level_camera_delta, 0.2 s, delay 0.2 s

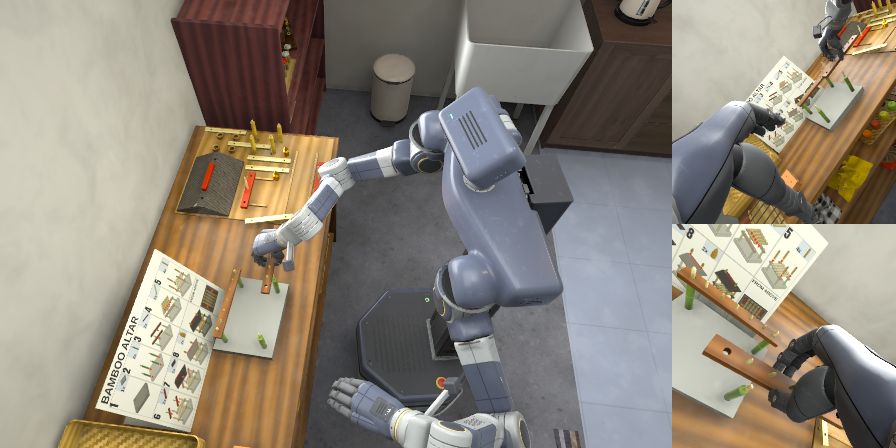R -191 1166 599, 1 100 1, -99 1 13, 18, tips 15 30 124, 24 63 125, 7 63 125, -10 42 56, -22 42 51. L 56 979 184, -20 97 14, 80 24 -55, 96, tips 15 12 123, 21 -106 124, 4 -106 125, -13 -107 122, -28 -104 102. Base. Camera 1374, 0 85 53, 100 0 0

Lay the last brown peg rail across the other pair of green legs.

R489511402500503500485t503526490i498486495m499488495r499499501l500500500 L500500500 B500500500
